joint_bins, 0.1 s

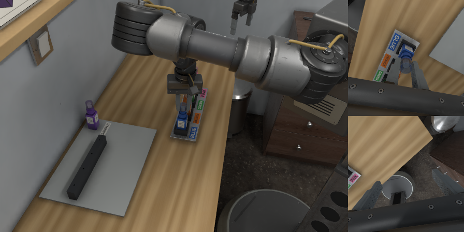R joints 107 33 -112 99 -76 12 155, 541 -265 204, 0 0 -100, 0 -100 0, 110. L joints 102 35 -117 125 -68 -3 132, 426 241 131, 0 0 -100, 71 71 0, 23. Torso joints 769. Base. Camera -69 847 815, 48 -55 -68, -73 -68 3

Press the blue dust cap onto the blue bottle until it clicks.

128 128 128 128 128 128 128 255 128 128 128 128 128 128 128 32 128 128 128 128
